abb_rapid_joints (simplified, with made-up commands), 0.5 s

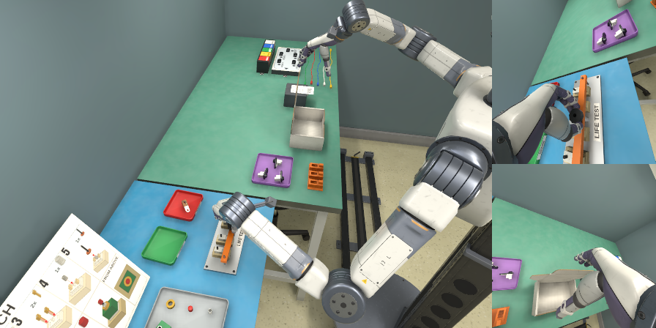R joints 93 35 -68 99 -117 95 -122, 599 -126 374, 0 0 -100, 100 0 0, 96, tips 15 -12 123, 21 106 124, 4 106 125, -13 107 122, -28 104 102. L joints 9 37 11 97 57 -81 -33, 516 406 65, 0 1 -100, -86 51 0, 24, tips 14 -27 124, 24 -65 125, 6 -65 125, -10 -43 56, -22 -42 51. Torso joints 719. Camera 81 846 886, 48 -56 -67, -76 -66 0
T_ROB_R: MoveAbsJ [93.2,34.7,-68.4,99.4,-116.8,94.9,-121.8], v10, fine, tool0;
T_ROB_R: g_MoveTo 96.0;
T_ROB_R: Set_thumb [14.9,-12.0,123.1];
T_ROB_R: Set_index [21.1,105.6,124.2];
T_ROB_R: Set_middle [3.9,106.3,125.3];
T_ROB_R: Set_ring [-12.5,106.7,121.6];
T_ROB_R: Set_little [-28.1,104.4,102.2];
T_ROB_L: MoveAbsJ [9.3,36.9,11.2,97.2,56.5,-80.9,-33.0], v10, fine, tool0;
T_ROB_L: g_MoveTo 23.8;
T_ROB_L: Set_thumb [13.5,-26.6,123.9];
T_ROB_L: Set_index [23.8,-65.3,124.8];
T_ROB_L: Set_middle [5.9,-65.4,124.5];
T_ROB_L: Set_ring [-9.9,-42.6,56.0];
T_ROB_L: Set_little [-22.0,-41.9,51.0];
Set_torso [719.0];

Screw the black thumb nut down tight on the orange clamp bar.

T_ROB_R: MoveAbsJ [93.2,34.8,-68.4,99.4,-116.8,94.9,-121.8], v10, fine, tool0;
T_ROB_L: MoveAbsJ [6.3,30.2,13.3,105.7,36.1,-79.9,-7.6], v80, fine, tool0;
T_ROB_L: g_MoveTo 36.6;
T_ROB_L: Set_thumb [13.7,-20.5,124.1];
T_ROB_L: Set_index [23.8,-72.2,125.4];
T_ROB_L: Set_middle [6.0,-72.8,125.5];
T_ROB_L: Set_ring [-9.8,-40.9,61.2];
T_ROB_L: Set_little [-21.1,-39.5,54.5];
